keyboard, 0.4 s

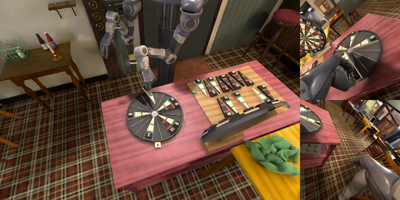R -312 703 942, 0 100 0, -50 0 -86, 96, tips 15 -12 123, 21 106 124, 4 106 125, -13 107 122, -28 104 102. L -45 794 678, -1 100 2, -38 -2 92, 21, tips 16 -29 124, 24 -64 126, 6 -65 125, -10 -43 56, -22 -42 51. Base. Camera 887, -2 82 58, 100 3 0

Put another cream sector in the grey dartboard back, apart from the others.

L> a24 f12 w12 i1 x15
